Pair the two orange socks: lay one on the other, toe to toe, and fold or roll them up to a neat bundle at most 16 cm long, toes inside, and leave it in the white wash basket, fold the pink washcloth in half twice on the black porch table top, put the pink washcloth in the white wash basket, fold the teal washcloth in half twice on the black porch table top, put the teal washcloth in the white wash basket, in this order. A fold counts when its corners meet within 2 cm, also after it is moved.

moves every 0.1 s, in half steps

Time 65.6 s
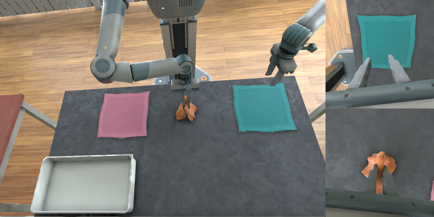C562 R503740377501595470400500498013e420661386 L603711392500600500512500401049e659638455

R498382502
R500382502
R498382502
R497388504e504424488
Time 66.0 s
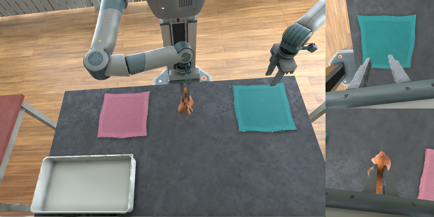C562 R504720377501596471400500498013e419649384 L603711392500600500512500401049e659638455

R498420502e501444492
R498456502
hold
hold
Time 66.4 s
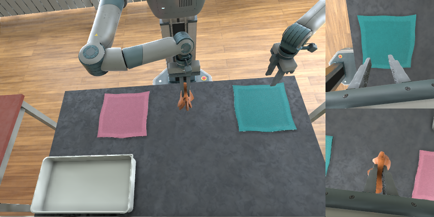C562 R503710377501596471400500498013e419642383 L603711392500600500512500401049e659638455

hold
hold
hold
hold
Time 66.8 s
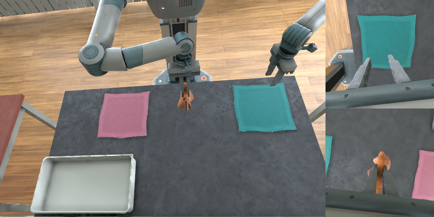C562 R503710376501596471400500498013e419642383 L603711392500600500512500401049e659638455

R497500504
hold
hold
hold
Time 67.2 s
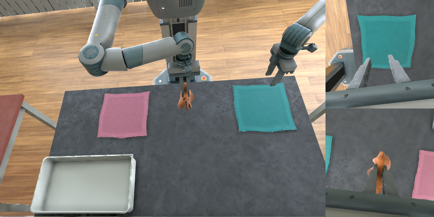C562 R503710377501596471400500498013e419642383 L603711392500600500512500401049e659638455

hold
hold
hold
hold
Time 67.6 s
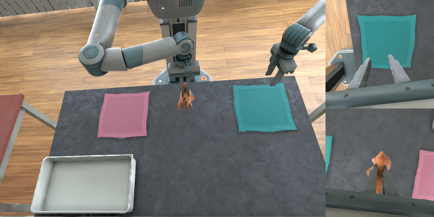C562 R503710377501596471400500498013e419642383 L603711392500600500512500401049e659638455

hold
hold
hold
hold
